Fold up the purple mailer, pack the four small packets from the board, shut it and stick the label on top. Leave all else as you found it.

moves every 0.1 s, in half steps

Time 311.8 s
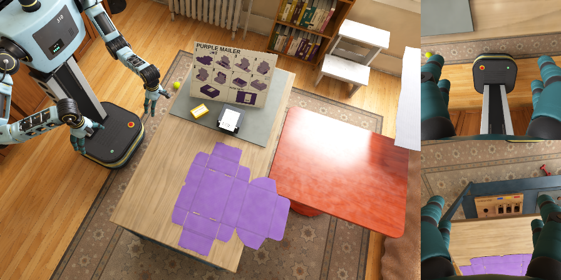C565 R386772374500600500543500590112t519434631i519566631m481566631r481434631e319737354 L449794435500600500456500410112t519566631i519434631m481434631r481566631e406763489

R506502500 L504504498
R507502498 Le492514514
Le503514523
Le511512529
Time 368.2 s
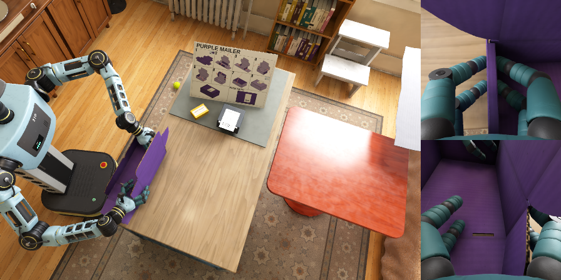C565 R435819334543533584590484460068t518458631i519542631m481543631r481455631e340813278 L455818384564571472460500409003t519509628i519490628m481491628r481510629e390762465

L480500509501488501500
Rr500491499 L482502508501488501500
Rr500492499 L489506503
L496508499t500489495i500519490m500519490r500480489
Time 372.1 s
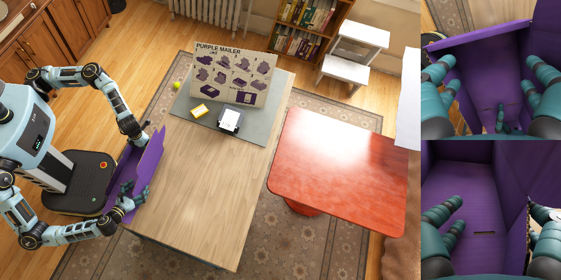C565 R434819334543533584590484460068t518458631i519542631m481543631r481456631e339813279 L438801378505600502589496455086t519551631i519449631m481449631r481551631e393752438

L495556479492446517500
Rr500507501 L501576484
L504584487
L505586489
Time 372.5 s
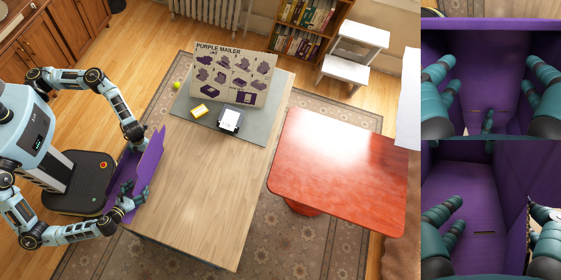C565 R434819334543533584590484460068t518458631i519542631m481543631r481456631e339813279 L436812376500600500595500470086t519551631i519449631m481449631r481551631e394758435

L505586489
L507584490
R510518496497500497500t500494501i500506500m500506500r500502501 L507576493
R508504488502496504500t500491501i500509500m500510500r500498501 L508554494
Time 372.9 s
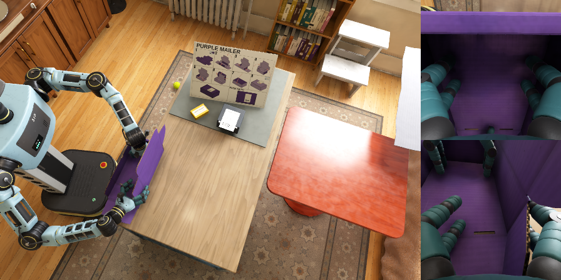C565 R434819334543533584590485460073t518455631i519544632m481545631r481456631e340813279 L436824375500600500595500470086t519551631i519448631m481449631r481551631e394763435

R505488472509490514500t500492500m500511500r500497501 L508532497
R494482436519486526500m500505500r500495501 Li500501500
R479478411528486532500m500501500r500495500
R450488433525492529500r500496499
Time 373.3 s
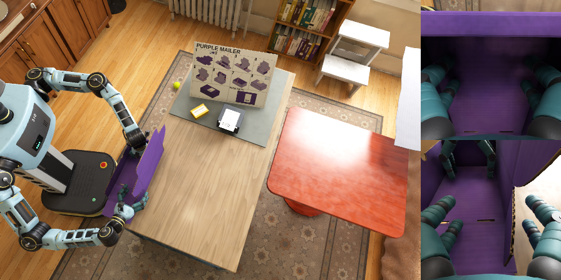C565 R431816325533529590594501466086t518449631i519551632m481552631r481451632e342810277 L436824375500600500595500470087t519551631i519448631m481448631r481550631e395764435

R429494482519496521500m500499500 Li500502500
R433500541m500499500r500498499
R454504583 Lt500501500
R486504605 Li500503501m500501501r500501501
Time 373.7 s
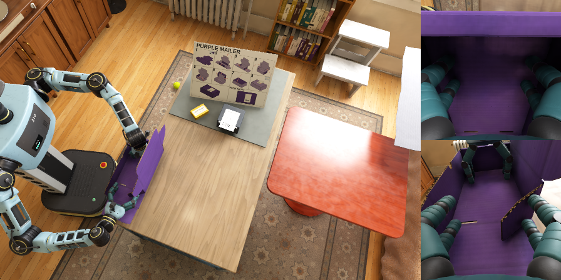C565 R421815330531526591594509466089t518449631i519554631m481552631r481449631e333811274 L436824375500600500595500470087t519551631i519448631m481449631r481551631e395764435

R513504609i500497500
R535504602i500495500
R549504588i500496500
R541504558 Li500503501r500501500
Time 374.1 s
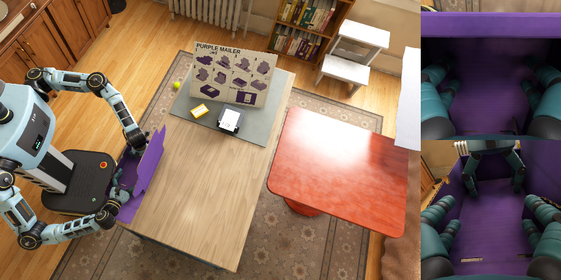C565 R425815346529526592594510467085t518449631i519549631m481552631r481449631e338814279 L436824375500600500595500470087t519551631i519448631m481449631r481551631e395764435

R526506525
R505506469i500501500 Lt500501500
R488506422 Li500504501
R477506393i500502500
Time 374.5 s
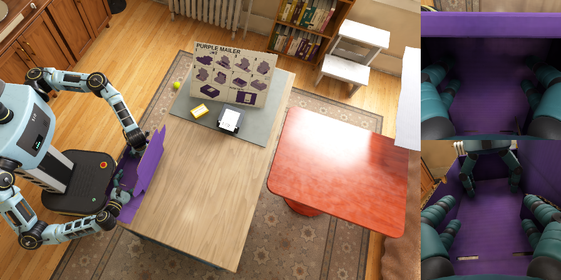C565 R424815342530526592594510467084t518449631i519549631m481552631r481449631e338814279 L436824375500600500595500470087t519551631i519448631m481449631r481551631e395764435

R473506386i500503500
R472506385501500501500
R470506386
R472504385 Li500504501
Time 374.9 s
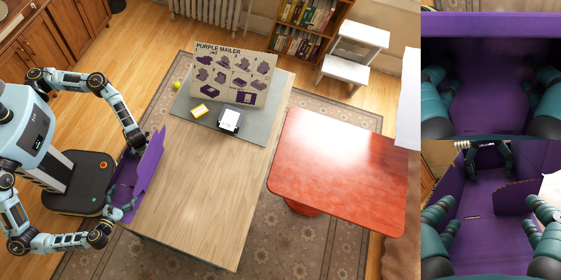C565 R419816323530526592594510466086t518449631i519551631m481552631r481449631e331810273 L436824375500600500595500470087t519551631i519448631m481449631r481551631e395764435

R469504390
R455504416
R441504452
R429504496 Li500505501
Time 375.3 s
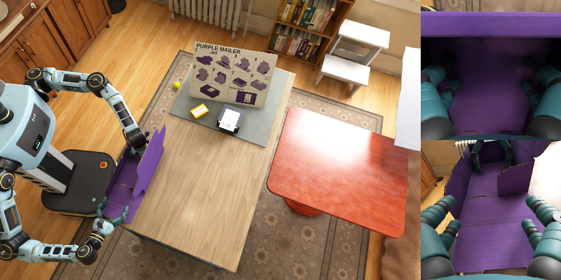C565 R410815311531525592594510466086t518449631i519551631m481552631r481449631e324807269 L436824375500600500595500470087t519551631i519448631m481449631r481551631e395764435

R432504537
R461504582
R501504606
R540504588 Lm500500501
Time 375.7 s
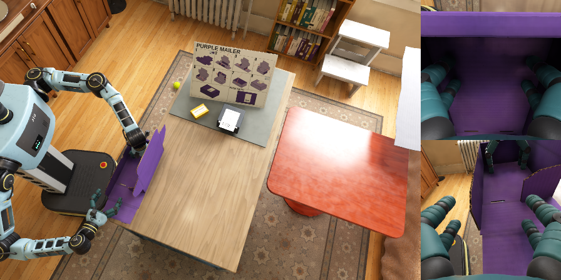C565 R404816323530526592594510466086t518449631i519551631m481552631r481449631e315807268 L436824375500600500595500470087t519551631i519449631m481449631r481551631e394764435

R569504549
R591504512
R603504499
R592504519t500501500
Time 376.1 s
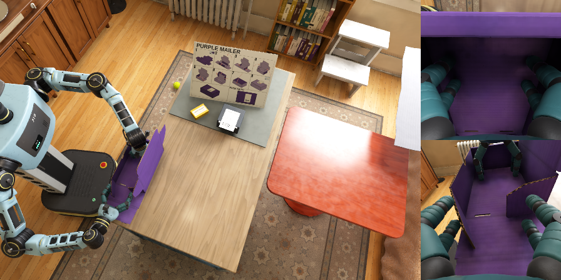C565 R415815326529525592594510468088t518447631i519551631m481552631r481449631e327810271 L436824375500600500595500470087t519551631i519449631m481449631r481551631e394764435

R573504548 Li500505501
R556506569 Lt500500501
R544506581t500503501
R538506591t500504501
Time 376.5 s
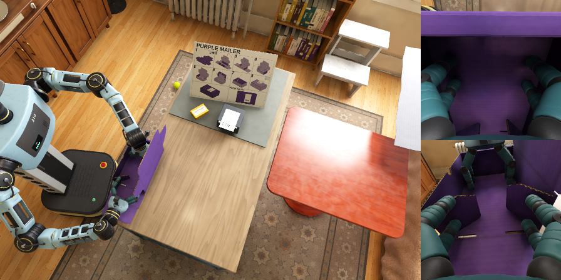C565 R425815337529525592594510468085t518449631i519551631m481552631r481449631e337812277 L436824375500600500595500470086t519551632i519449631m481449631r481552631e394764435

R531504595
R523504572 Lt500498500i500506500m500504500r500495500
R512504534t500499500i500501500 Lt500493500i500512501m500511501r500488501
R497498477t500498500 L508522497t500488500i500519500m500519500r500481500
